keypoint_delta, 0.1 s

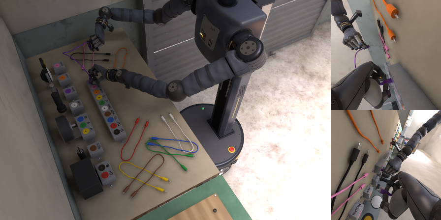R -415 1112 1180, -76 36 -54, 58 0 -81, 1, tips 18 34 106, 19 56 108, 6 45 63, -10 43 56, -22 42 51. L -396 1156 992, -87 42 -24, 27 1 -96, 0, tips 17 -37 106, 18 -58 108, 6 -45 63, -11 -43 56, -22 -42 51. Base. Camera 1214, 0 82 57, 100 0 0

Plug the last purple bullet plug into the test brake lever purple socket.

R499501500502500496497500503t501508497i501491495m500500500r500500500l501500500 L500512498500500498500500498t507472479i507529475m500500500r500500499l500500500 B500500500
